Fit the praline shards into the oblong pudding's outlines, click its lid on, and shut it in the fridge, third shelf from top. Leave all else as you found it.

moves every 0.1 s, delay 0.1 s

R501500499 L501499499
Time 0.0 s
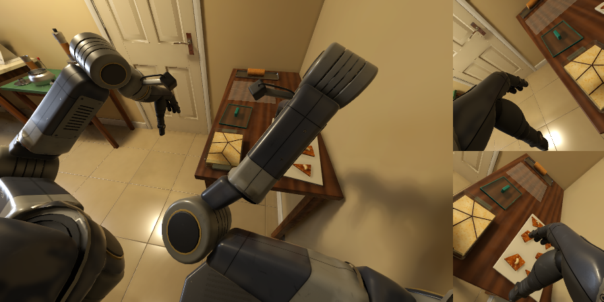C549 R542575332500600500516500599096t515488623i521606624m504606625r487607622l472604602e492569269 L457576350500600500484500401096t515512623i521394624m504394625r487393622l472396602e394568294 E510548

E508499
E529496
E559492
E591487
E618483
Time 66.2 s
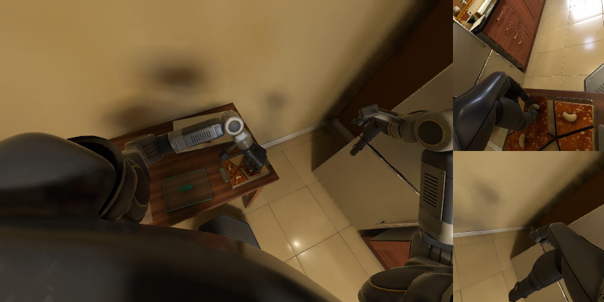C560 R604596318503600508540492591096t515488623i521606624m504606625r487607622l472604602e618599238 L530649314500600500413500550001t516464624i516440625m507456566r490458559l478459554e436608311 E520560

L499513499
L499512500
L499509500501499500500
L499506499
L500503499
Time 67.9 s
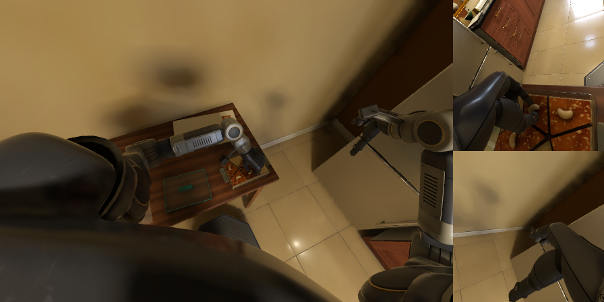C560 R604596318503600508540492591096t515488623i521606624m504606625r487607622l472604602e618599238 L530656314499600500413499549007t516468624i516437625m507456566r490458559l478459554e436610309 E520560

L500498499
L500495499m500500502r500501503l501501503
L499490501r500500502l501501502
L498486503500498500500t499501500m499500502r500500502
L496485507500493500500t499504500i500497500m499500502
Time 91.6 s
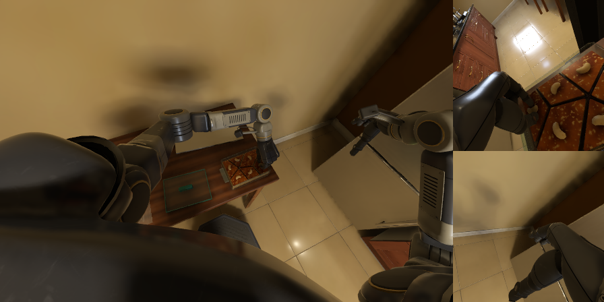C560 R604596318503600508540492591096t515488623i521606624m504606625r487607622l472604602e618599237 L542655322500600500461500592007t515469624i516439625m507455563r490457555l478458551e463594326 E520560

Lr500501502l501503503
L499499499i499498500m500501507r500502506l500501504
L499496499m499501504r500501504l501501503
L499492499i500499500m499501507r500503504l501500506
L498485499m499500505r500501505l501501504e498492505
L498479499m500500505l500500504e499489507
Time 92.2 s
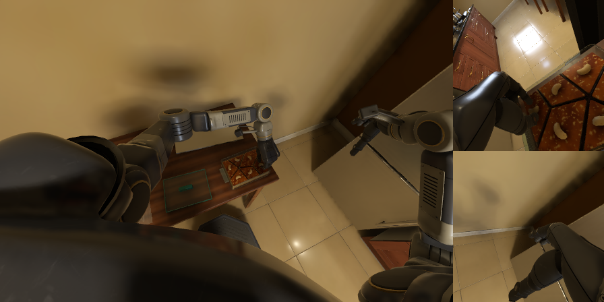C560 R604596318503600508540492591096t515488623i521606624m504606625r487607622l472604602e618599237 L542653322500600500461500592008t516470624i516436625m506457570r490460562l479461557e463592327 E520560

L499477499r500499503
L499478500
L499483499
L499489499
hold
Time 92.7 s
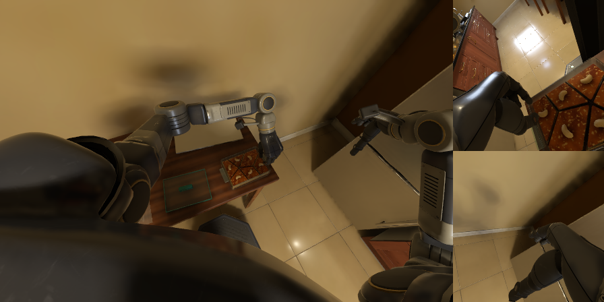C560 R604596318503600508540492591096t515488623i521606624m504606625r487607622l472604602e618599237 L542642322500600500461500592008t516470624i516436625m506457574r490460566l478461559e462588330 E520560

hold
hold
Lt499502501i499498501m500500501
L499499499t499510502i500487502m499499512
Lt499525503i502474502m498487534
Lt500535500i506466499m499457547
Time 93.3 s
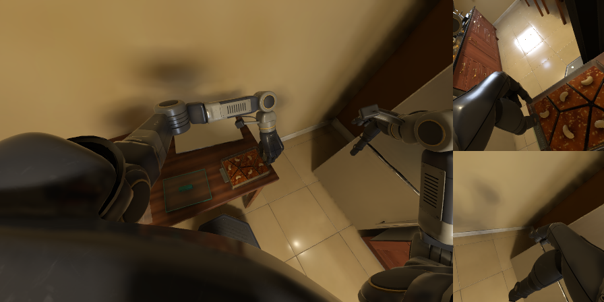C560 R604596318503600508540492591096t515488623i521606624m504606625r487607622l472604602e618599237 L542642322500600500461500592018t515476626i515428627m506457582r490460566l478461559e462588330 E520560

Lt501531497i506473497m499443537
Lt501519496i506484497m502456516
Lm502474502
hold
hold
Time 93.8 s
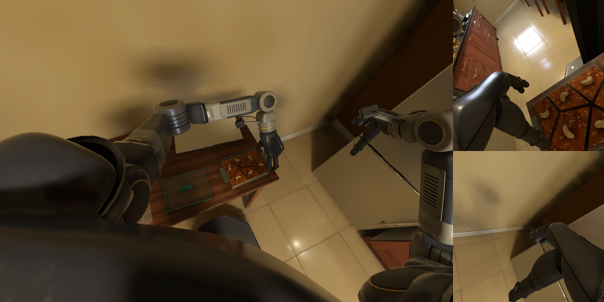C560 R604596318503600508540492591096t515488623i521606624m504606625r487607622l472604602e618599237 L542641322500600500461500592096t515512623i523396625m506397626r490460566l478461559e462588330 E520560

L493500498t500491501i500508500m500510499
L487500495500501500500t500484501i500511500
L477501492t500485501i500511500m500511500
L467502490500501500500t499488500i501511500m500512500e470504497
L458502488500502500500t499487500i501512500m500512500
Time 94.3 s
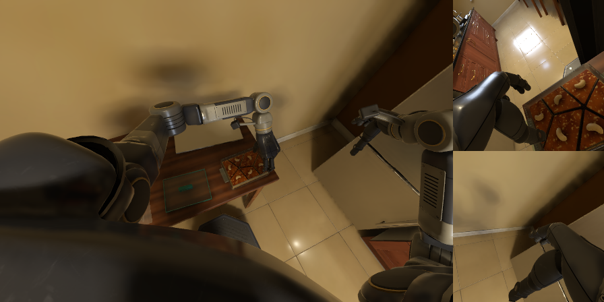C560 R604596318503600508540492591096t515488623i521606624m504606625r487607622l472604602e618599237 L535642320500600500462500593075t516497624i523408625m506406625r490460566l478461559e452590328 E520560

L452502486t500486500i500512500m500512500
L450503485500502500500t500488500i500512500m500512500
L450503485t500491500i500505500m500511500e456505482
L450503484500502501500t500498500i500505500m500505500e457501480
L450503484500502501500t500498500i500504500m500504500e458501476
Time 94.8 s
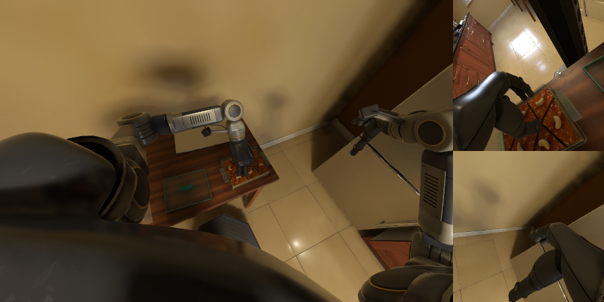C560 R604596318503600508540492591096t515488623i521606624m504606625r487607622l472604602e618599238 L509644312500600501465499594040t515480624i524424625m506426625r490460566l478461559e427594319 E520560

L450503485499502501500i500503500m500501500e459500472
L450503485499502501500t501493499i500504499m500504499r500500498l501500498e461498470
L452503485500502500500t500498500i500502500m500501500r500500501l501500500e463495468
L453503486500502500500t500501500i499500500r500500501e466492467
L455503487500502501500i500499500
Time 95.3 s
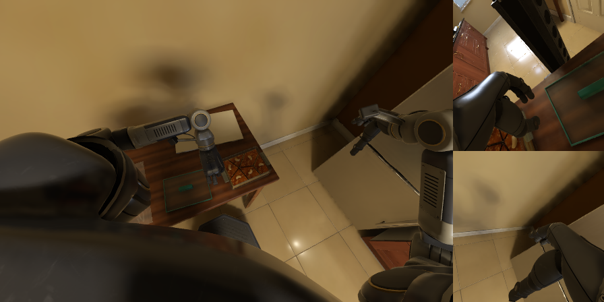C560 R604596318503600508540492591096t515488623i521606624m504606625r487607622l472604602e618599238 L482645304501600501469500595032t515476624i524429625m506429625r490460565l479461559e405592300 E520560

L457504487i500499500
L462503488499501501500
L469502490
L478502493500501500500
L486501495
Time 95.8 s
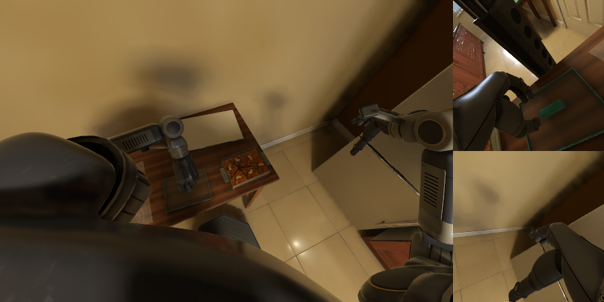C560 R604596318503600508540492591096t515488623i521606624m504606625r487607622l472604602e618599238 L462647298500600500471500596036t515479624i524428625m506428625r490460566l479461559e393587284 E520560

L494500497
hold
hold
hold
hold
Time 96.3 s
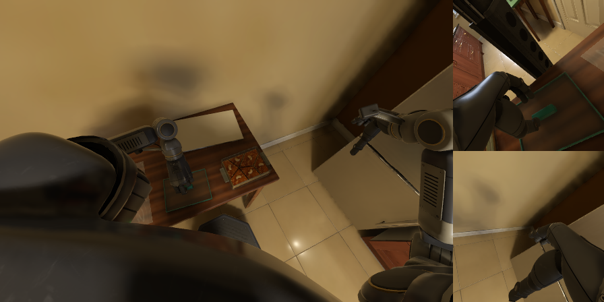C560 R604596318503600508540492591096t515488623i521606624m504606625r487607622l472604602e618599238 L459647297500600500471500596036t515479624i524428625m506428625r490460566l479461559e393586282 E520560

L500500500
hold
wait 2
L500503499
L500507498
L500512498
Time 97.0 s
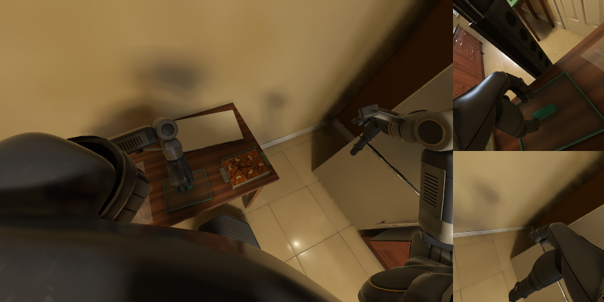C560 R604596318503600508540492591096t515488623i521606624m504606625r487607622l472604602e618599238 L459648297500600500471500596036t515479624i524428625m506428625r490460566l479461559e393587283 E520560

L499517499
L499520499500501500500
L500521498
L500518499500500500500
L500514499
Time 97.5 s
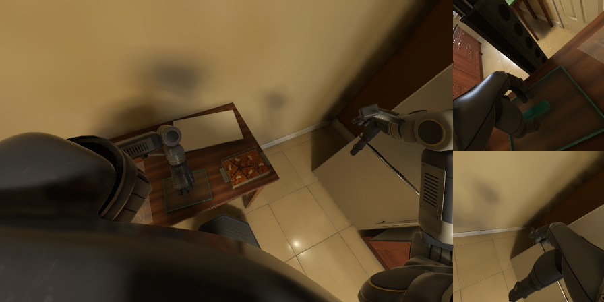C560 R604596318503600508540492591096t515488623i521606624m504606625r487607622l472604602e618599238 L459659297500600500472500596036t515479624i524428625m506428625r490460566l479461559e395591282 E520560

L500509499
L500505499
hold
hold
Lt500496500i500504500m500504500
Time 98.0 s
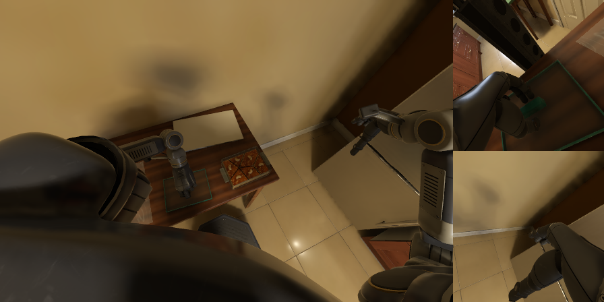C560 R604596318503600508540492591096t515488623i521606624m504606625r487607622l472604602e618599238 L459663297500600500472500596036t515479624i524428625m506428625r490460566l479461559e395592282 E520560

Lt500495500i500505500m500505500
Lt500495500i500505500m500505500
Lt500496500i500505500m500505500
Lt500496500i500505500m500505500
Lt500496500i500505500m500505500
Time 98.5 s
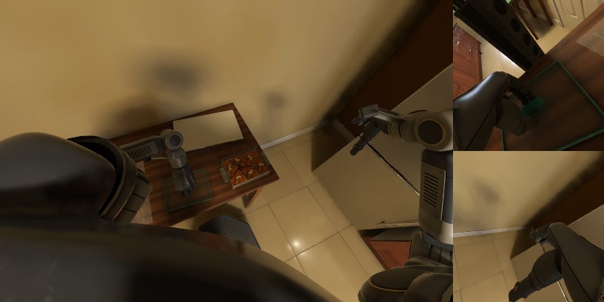C560 R604596318503600508540492591096t515488623i521606624m504606625r487607622l472604602e618599238 L459662297500600500472500596021t515472624i524436625m506436625r490460566l479461559e395592282 E520560

Lt500496500i500505500m500505500
Lt500496500i500505500m500505500
Lt500496500i500505500m500505500
Lt500499500i500501500m500501500
Lt501489496i499505498m500504497r500500499l500500499
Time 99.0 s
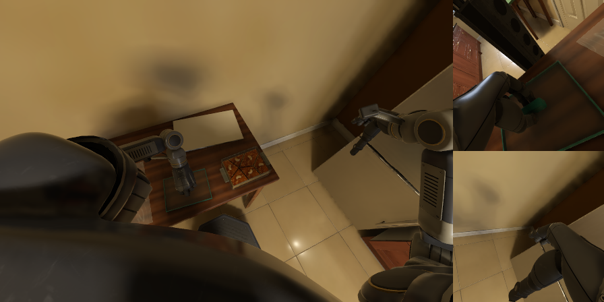C560 R604596318503600508540492591096t515488623i521606624m504606625r487607622l472604602e618599238 L459662297500600500472500596014t515470625i524441626m506441626r490460566l479461559e395592282 E520560

Lt502478492i498509496m499509495r500500497l500500497
Lt503472488i497513494m499513493
Lr500500497
Li498513495r500500497l501499498
Lt503474490l501499498
Li498514495r500500497l501499498
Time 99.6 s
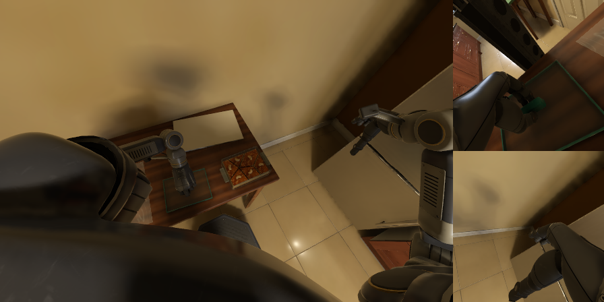C560 R604596318503600508540492591096t515488623i521606624m504606625r487607622l472604602e618599238 L459662297500600500472500596010t515466624i523441625m506441625r490460562l479460556e395592282 E520560

L500498499l500500498
L500496499r500499497l500500498
L499491499
L499486499r500499498l500499498e497492503
L500479500
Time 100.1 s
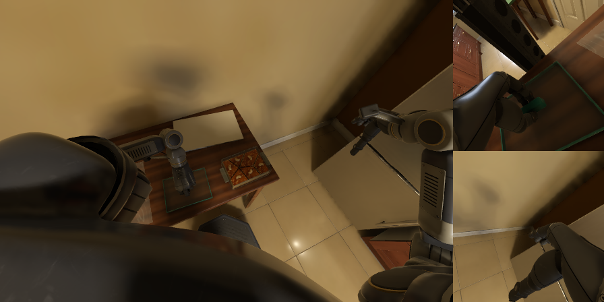C560 R604596318503600508540492591096t515488623i521606624m504606625r487607622l472604602e618599238 L459660297500600500472500596010t515466624i523441625m506441625r490459558l479460553e395590282 E520560

L500473499
L500472499t502474489r499499499l500499499
L500474499
L500480499
L500488499
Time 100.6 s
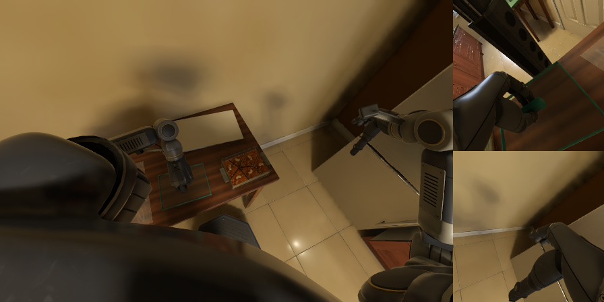C560 R604596318503600508540492591096t515488623i521606624m504606625r487607622l472604602e618599238 L459646297500600500472500596010t515466624i523441625m506441625r490458556l478458551e392585283 E520560

L500494499
hold
hold
hold
L505499501
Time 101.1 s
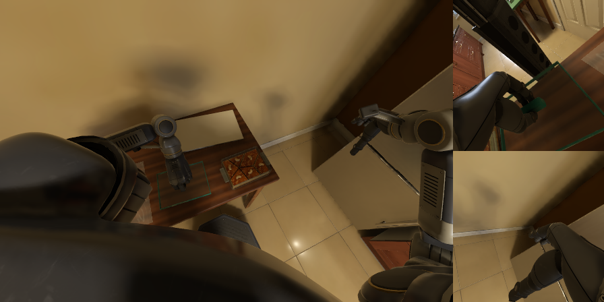C560 R604596318503600508540492591096t515488623i521606624m504606625r487607622l472604602e618599238 L459644297500600500472500596010t515466624i523441625m506441625r490458556l478458551e392585283 E520560

L513498504500499500500
L524496508
L534495511500499500500
L542496514500498500500
L548496516500497500500e533509542
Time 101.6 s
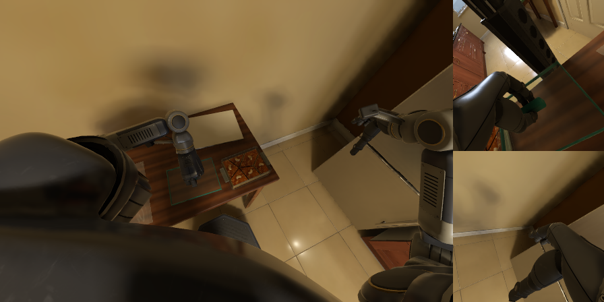C560 R604596318503600508540492591096t515488623i521606624m504606625r487607622l472604602e618599238 L474642302499600500470500595010t515466624i523441625m506441625r490458556l478458551e402590298 E520560

L550497516e537506542
L550499516501498500500e540505538
L550500516501498499500e542504533
L549500517501498499500e543502529
L548502517501497499500e543500526
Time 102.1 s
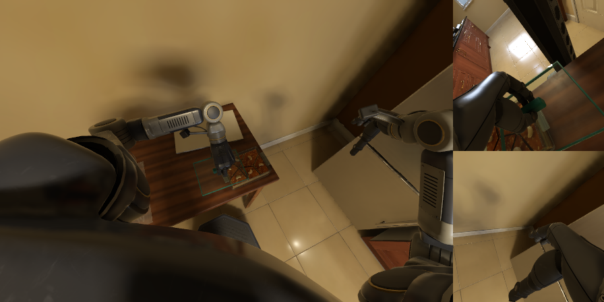C560 R604596318503600508540492591096t515488623i521606624m504606625r487607622l472604602e618599237 L502642312499600500466500594010t515466624i523441625m506441625r490458556l478458551e424593318 E520560

L547503516e543499522
L541503514500498499500e539498517
L534504512
L523503509501499499500
L513501505
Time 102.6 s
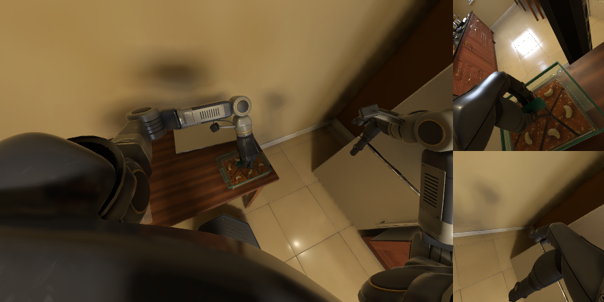C560 R604596318503600508540492591096t515488623i521606624m504606625r487607622l472604602e618599237 L523644319499600499463501593010t515466624i523441625m506441625r490458556l478458551e443592326 E520560

L505500502
hold
hold
L499499499
hold
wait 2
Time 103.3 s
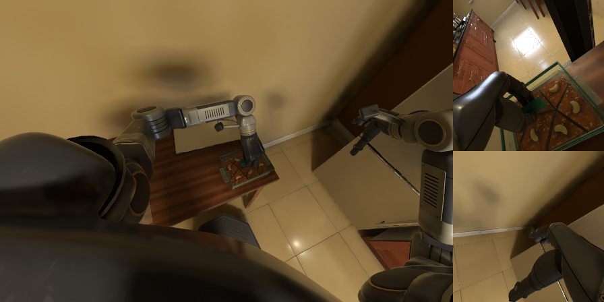C560 R604596318503600508540492591096t515488623i521606624m504606625r487607622l472604602e618599238 L525644320500600500463500593010t515466624i523441625m506441625r490458556l478458551e445592327 E520560

L498499499
hold
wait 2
L499501499t501475489m500512494r500499499
L499502499
L499505499500499500500
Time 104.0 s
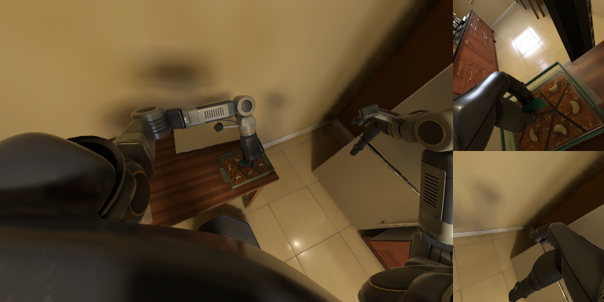C560 R604596318503600508540492591096t515488623i521606624m504606625r487607622l472604602e618599238 L524645320500600500463500593010t514466624i523441625m507441625r490457556l478458551e445592326 E520560

L499507499
L499508499
L499508499
L499507499
L499507500
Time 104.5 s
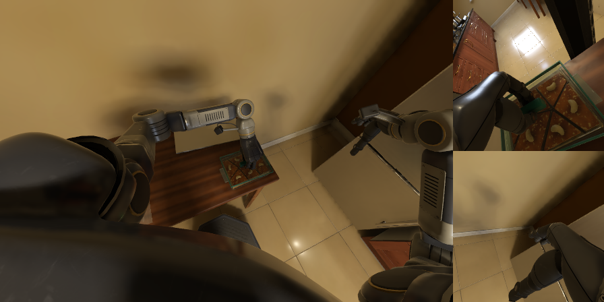C560 R604596318503600508540492591096t515488623i521606624m504606625r487607622l472604602e618599238 L525648320500600500462501592010t514467623i523442625m507442624r490457556l478458551e445594326 E520560

L499510500
L499512500
L499514500t504473490m499512495
L499516500
L499518500
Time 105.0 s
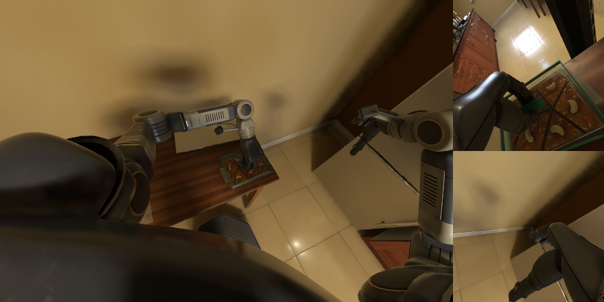C560 R604596319503600508540491591096t515488623i521606624m504606625r487607622l472604602e618599239 L525649321501600500462501592010t514467623i523443625m507442624r490457556l478458551e445594326 E520560

L499520500
L499521501
L499522501
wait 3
L499521501500500501500
L499519501e502503498
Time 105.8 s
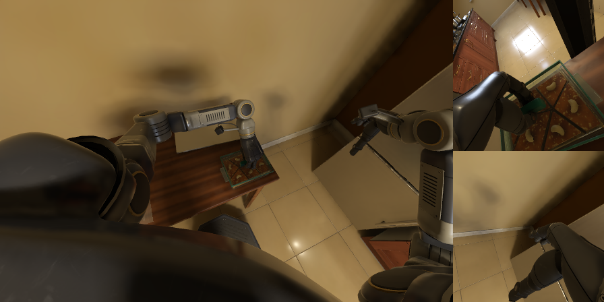C560 R604596319503600508540491591096t515488623i521606624m504606625r487607622l472604602e619599239 L525649321501600500462500592010t514467623i523443625m507442624r490457556l478458551e446594327 E520560

L499516501
L499513501
L499509500
L499506500
L499504500
